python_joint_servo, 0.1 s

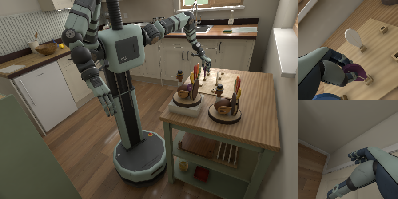R joints 156 -14 -41 128 -42 -1 -11, 452 -294 355, 0 0 -100, 100 0 0, 81, tips 13 -10 103, 18 89 104, 3 90 105, -11 90 102. L joints 142 72 -76 81 -59 -3 -42, 199 639 109, 5 -15 -99, -93 -38 1, 4, tips 13 -29 104, 20 -45 105, 5 -46 105, -8 -34 53. Torso joints 812. Base. Camera 977 -443 699, -71 45 -55, 60 79 -11
right.servo_j([2.718, -0.246, -0.714, 2.232, -0.725, -0.009, -0.198])
right.gripper.move(0.081)
right.move_thumb(0.013, -0.010, 0.103)
right.move_index(0.018, 0.089, 0.104)
right.move_middle(0.003, 0.090, 0.105)
right.move_ring(-0.011, 0.090, 0.102)
left.servo_j([2.485, 1.251, -1.321, 1.418, -1.038, -0.056, -0.730])
left.gripper.move(0.004)
left.move_thumb(0.013, -0.029, 0.104)
left.move_index(0.020, -0.045, 0.105)
left.move_middle(0.005, -0.046, 0.105)
left.move_ring(-0.008, -0.034, 0.053)
torso.move(0.812)
base.move(0.000, 0.000, 0.000)

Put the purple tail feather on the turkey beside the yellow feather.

right.servo_j([2.718, -0.244, -0.715, 2.231, -0.726, -0.009, -0.200])
left.servo_j([2.535, 1.168, -1.424, 1.477, -1.094, -0.064, -0.705])
left.gripper.move(0.000)
left.move_thumb(0.014, -0.044, 0.099)
left.move_index(0.018, -0.038, 0.103)
left.move_middle(0.005, -0.039, 0.102)
left.move_ring(-0.008, -0.034, 0.051)
